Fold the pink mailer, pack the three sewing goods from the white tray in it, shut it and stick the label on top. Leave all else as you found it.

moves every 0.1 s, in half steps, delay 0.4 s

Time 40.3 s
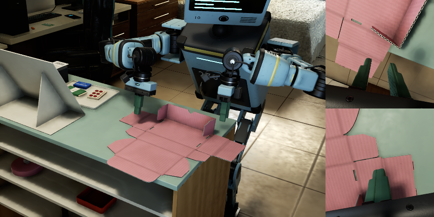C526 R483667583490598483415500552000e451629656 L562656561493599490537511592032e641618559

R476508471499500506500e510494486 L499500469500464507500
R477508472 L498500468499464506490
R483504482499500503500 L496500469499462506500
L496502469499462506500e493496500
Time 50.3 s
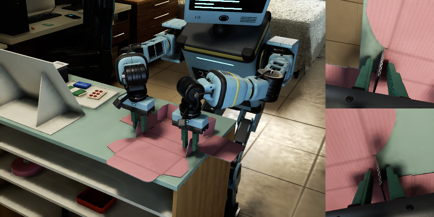C526 R486672563507599510416500555026e476628632 L531670532504600506415500553026e597624564

hold
hold
hold
R501496502487500509500e472492519 L501496509502502499496e503490498
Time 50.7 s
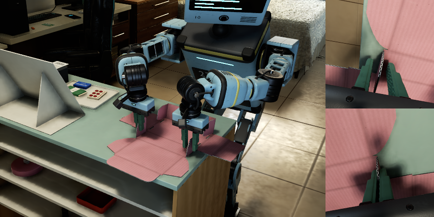C526 R487672563507599510417500555002e476628632 L531670532504600506415500553026e597624564

R503492505475500517500 L501492516503502498500
R502492511472500519500 L504488517503502498500
R504494509472500519500 L504490514505500497500
R504494507472500519500 L508492512
R506496508472498519500 L508494512503500498500
R506496508472498519500 L508494512503500498500
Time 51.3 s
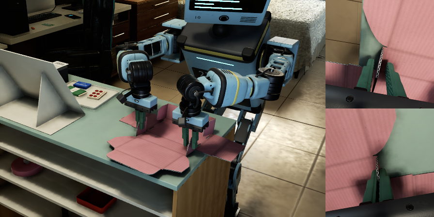C526 R487671563499600499417500555002e470627636 L531669534505600507416500554022e598623564

R504498509472500519500 L508494512505500497500
R505500511470500520500 L508496512
R505500511470500520500 L508496512503500498490
R505502511472500519500e485500517 L509498513503500498500
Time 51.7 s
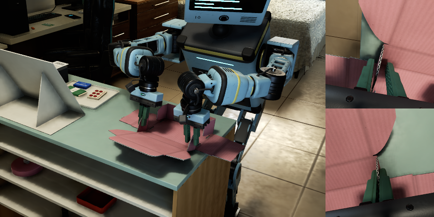C526 R488669565486596478416500555002e462627643 L533667537506599510416500554022e599622564

R506504508475500517500 L508498512503500498500
R503506505486500512500 L504500507503500498500
hold
hold
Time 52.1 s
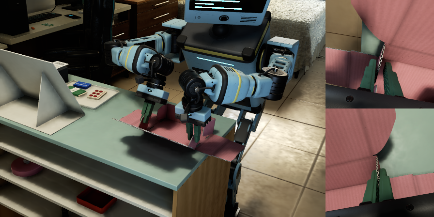C526 R490667567472586457417500555002e457628648 L534666540508599512416500554012e600622563

L500500500500500500488
hold
R500508500500500500500
hold
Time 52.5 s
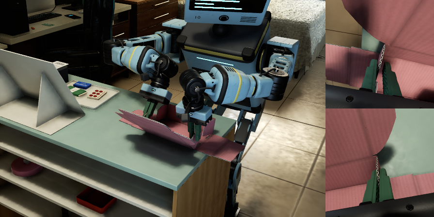C526 R491667568467580449417500555002e455628650 L535666541509599514416500554012e601623563

hold
hold
R500506500501498502520 L500502500498502501500
L502502503488502508500
R502500503502500499500 L506504508476502514500
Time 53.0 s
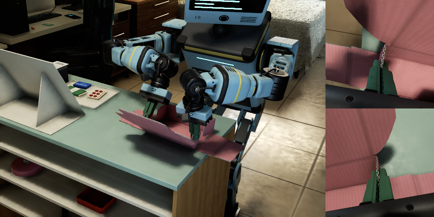C526 R491667568467580449417500555002e455628650 L535665541509599514416500554002e601623563

R517484525510502493500 L508506509469500518500
R533474550517500489505 L509506511470500520500
R543470561520500487500e500476500 L509508511470502520500e563502490
R544470562523500487500 L508510512469502518500e555498492
R544468562524500486500 L507512510469500518500
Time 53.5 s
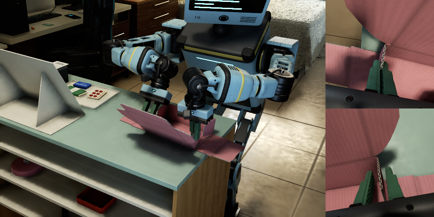C526 R491668569467580450416500555022e455628650 L536665542503600505416500554002e607623561

R542472559524494489523e503470501 L508512509471502517500
R527484537525458498500e497476507 L508514509472502516500
R512494514526420509529e494488509 L508514509472500516500
R502502503526402514500e496498505 L507516510471500517500
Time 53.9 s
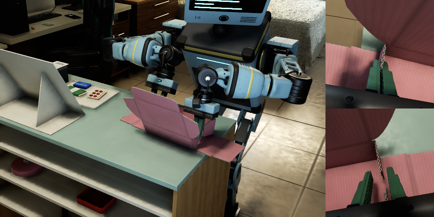C526 R499661581475589461416500555027e455624650 L537666544488598482416500554002e620623558

R503500501526398514526 L506516508474502515500
R504502502526400514500 L503512505486502507500
R502502503524400515526
R501502504524398515500e507492493 L500508500501500497500
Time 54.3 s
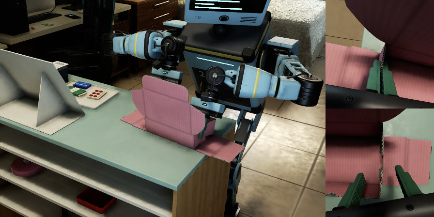C526 R505658589484594471407495535057e455620651 L539667546476590463416499554002e629625558

R499500503523404513500
R498500501514440507500
R498502501
hold
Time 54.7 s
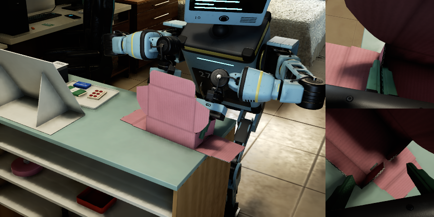C526 R506658590493598482414485451104e456620650 L540668547467580450416499554002e633627558

R500500500500500500500
hold
hold
R504520502500504500500
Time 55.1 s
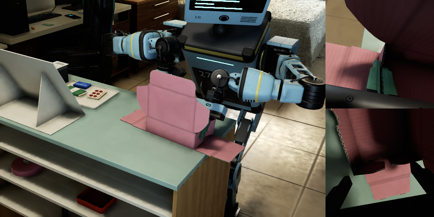C526 R506658590494599490445488417110e457619649 L540668547467580450416499554002e633627558

R507536503500508500500
R495528489
R483512475500502500500
R487510480
R497518495500500500494
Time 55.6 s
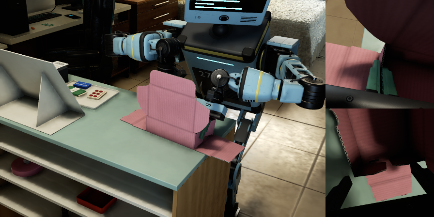C526 R506661591493599490444488418110e457620649 L540668547467580450416499554002e633627558

R502518503
R504516507
R503512505500500500500
L500506500
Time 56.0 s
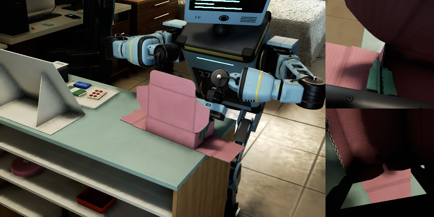C526 R504664587493599490442488419110e458622648 L540668547467580450416499554002e633627558

L500506500
R501510504503500498492 L500506500504500495520
hold
hold
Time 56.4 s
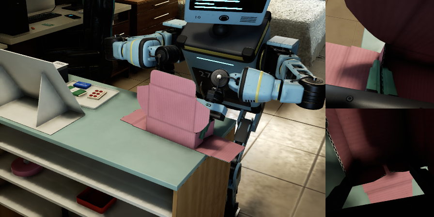C526 R505666588492599489442486419105e457623648 L540669547466579449416499554002e633627558

hold
hold
hold
L506480506
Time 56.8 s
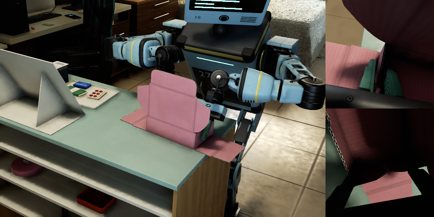C526 R505666588492599488443486419099e457623648 L540669547467580450416499554022e633627558

L517444518502500499500
L527428516509502499496
L533442499521504496500
L541462478529506493492e540478507
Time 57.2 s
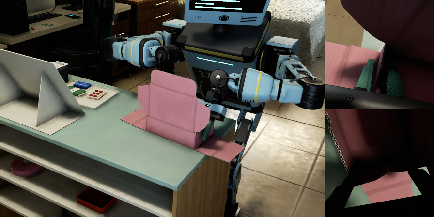C526 R505666588492599488443486419099e457623648 L540669547468581450416500554022e633627558

L545474470533506492500
L554494466535506491496
L567518463537506490500
L578536462534506490491
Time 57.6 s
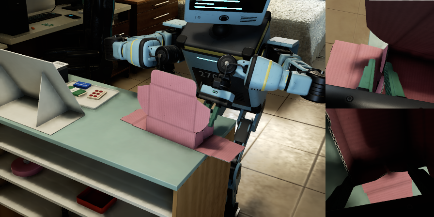C526 R505666588492599488443486419099e457623648 L546656549468586460417496556014e638622558

L584546461532504491500
L581556463528504491500
L567566467522502493500e533522509
L547580476514502496500e524524508
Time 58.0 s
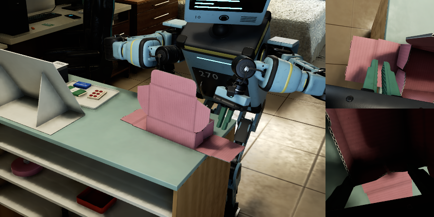C526 R505666588492599488443486419099e457623648 L559656541473595485419486557002e647622560

L523594487
L509580496502500499500
L503540501
hold
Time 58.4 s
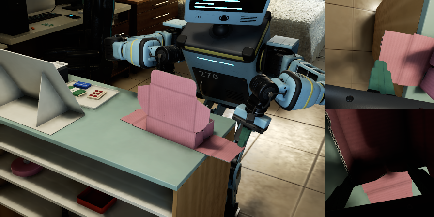C526 R505666588492599488443486419099e457623648 L575669534478597503420480556000e657627562

hold
hold
L487500509
L475498517500498500500
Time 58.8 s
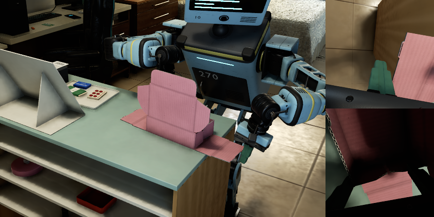C526 R505666588492599488443486419099e457623648 L577682533478597505420479556000e659633563

L480486513
L492474506
L495468503
L493466504
L487464506502500503500
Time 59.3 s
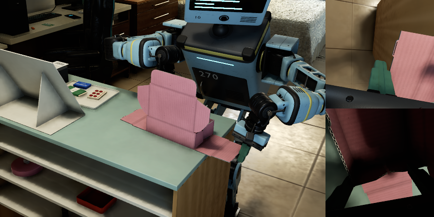C526 R505666588492599488443486419099e457623648 L575682535478597505420479556000e657633563

L484464508504500507510
L482462512507500510500e500484500
L478460514508500512525
L475464517508500512500
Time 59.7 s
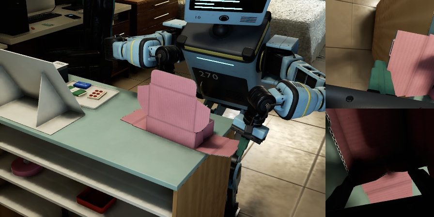C526 R505666588492599488443486419099e457623648 L574677535478597505419479555000e657631562

L472468516508500512517
L474472515
L476476514502500503514
L466478520502500503500
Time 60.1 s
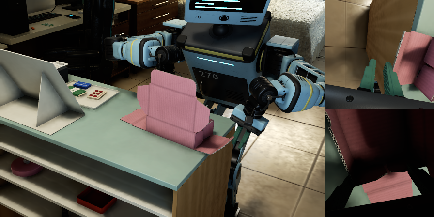C526 R505666588492599488442486419098e457623648 L571667538472596509421472554023e656628562

L454482528504500507510
L448490534508500512500
L448502534509500513500
L453512531508500512500e485506496
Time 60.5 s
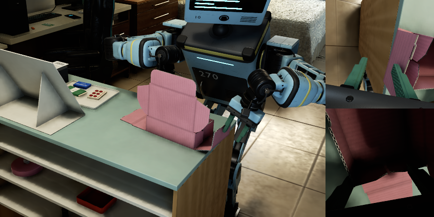C526 R505666588492599488442486420098e457623648 L566661541467594512423466553052e654627562

L458514528506500508496e483506497
L467512522
L470508520499500498489
L465502523497500495500
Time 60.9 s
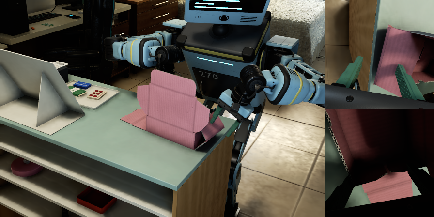C526 R505666588492599488442486420098e457623648 L556658548460590517425458552062e649628560

L461496524494500492500
L474504515491500487500
L489516505487500484492
L497522499484500479500
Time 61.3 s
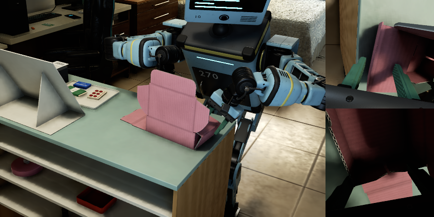C526 R505666588492599488442486420098e457623648 L548660553458589519427454551047e645629559

L501524497482500473491e463478498
L504526495480500470500e457472500
L504526495481500472500
L504520495489500483500
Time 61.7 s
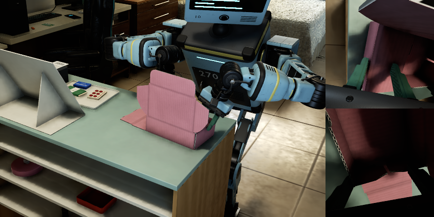C526 R505666588492599488443485419099e457623648 L543661557466593513423464553041e637626558

L503512498496500493500
hold
hold
L507508493491500487492
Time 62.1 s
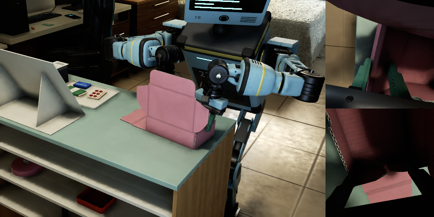C526 R505666588492599488443486419099e457623648 L543664557485599500418488557032e628621558

L512512489485500477468
L512514489488500482500
L506518494
hold
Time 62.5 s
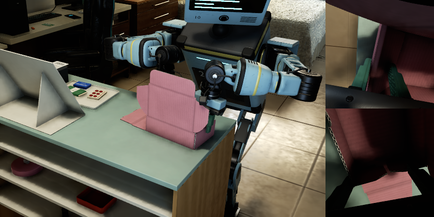C526 R505666588492599488443486419099e457623648 L543665557488599498418491557032e627621558

hold
L505518497506500506500
L505518497512500514500
L507518496514498517500
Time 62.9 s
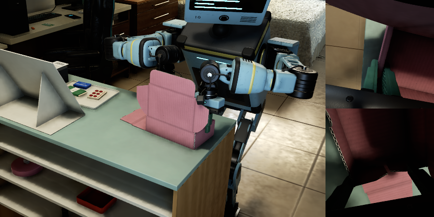C526 R505666588492599488443486419098e457623648 L545666555498600490418503557009e623619559

L508518494513500516511
L508518494505500504500
L506518494494500492500
L501512497491500487500
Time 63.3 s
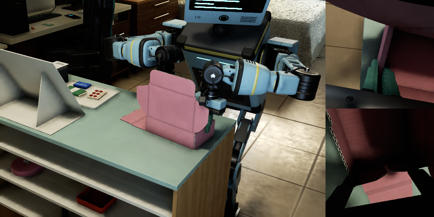C526 R505666588492599488443486419098e457623648 L545666555492600494418497557008e626620558

L499516498491500487480
L502514496
hold
L504504495499498498500
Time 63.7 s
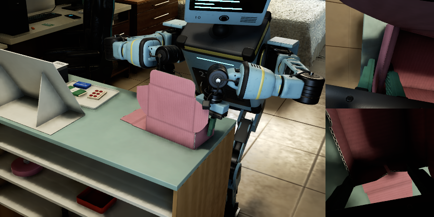C526 R505666588492599488443486419098e457623648 L546668555489599497418493557020e629623558

hold
hold
R502496503504500499506 L502516499
R499482510503504498494 L500530500e497506499
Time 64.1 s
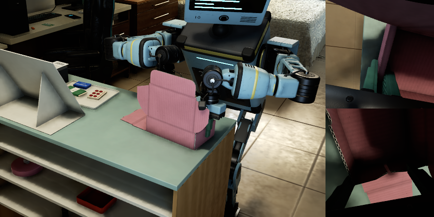C526 R505666588492599488443486419098e457623648 L545670555494600493418499557009e626622558

R472476523502516496500e478486529 L500540500e499512498
R443480538499528496483e461488550 L500548500e497516499
R443490533498534494500 L502550499
R458500523498536494488
R468504514498536494500 L502528499
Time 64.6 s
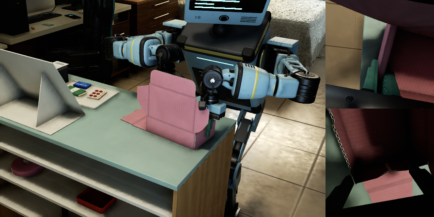C526 R505665589492599489443486419103e457622648 L545670555494600493418499557009e626622558

R472506509498536494489 L502514499
R475508509500536493500 L502512499
R478508510500534493488
R478506510498534494500
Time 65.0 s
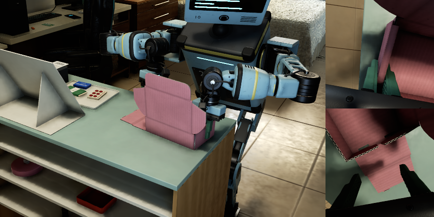C526 R496661596494599489426488433073e450622658 L545672555493599492418499557009e626622558

R477506508498536494488
R477506508498536494500e488498525
R478508510498534494488
R478506510497534495500
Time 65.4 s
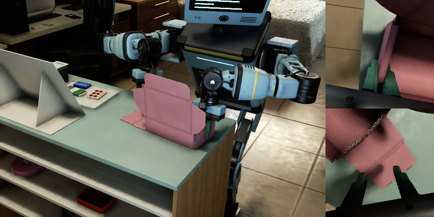C526 R490662599495599490411491456050e446624663 L545672555493599492418499557009e626622558

R478508510498536494489
R477508508498536494500
R477508508498534494491
R478508510498534494500
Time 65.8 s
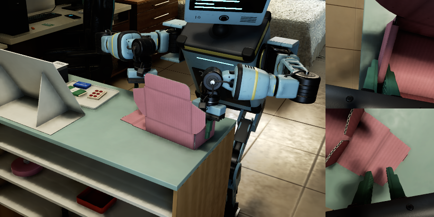C526 R485663602497599489401496484021e444624669 L545672555493599492418499557009e626622558

R478512510498536494500
R479516509498536494500
R478520507500534493500
R480522506500534493500
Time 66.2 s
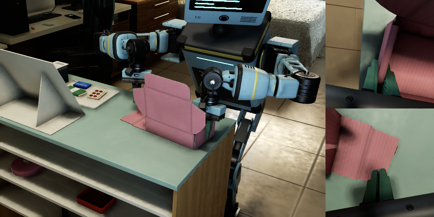C526 R480665604499599488401500511000e442626674 L545672555493599492418499557009e626622558

R480524506500534493500
R481536508501530494500e494510521
R483546507502524496500e495512518
R491530504501512497500
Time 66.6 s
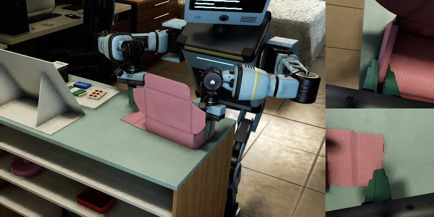C526 R476667606500599487406504534000e440628679 L545672555493599492418499557009e626622558

hold
hold
hold
R499502498
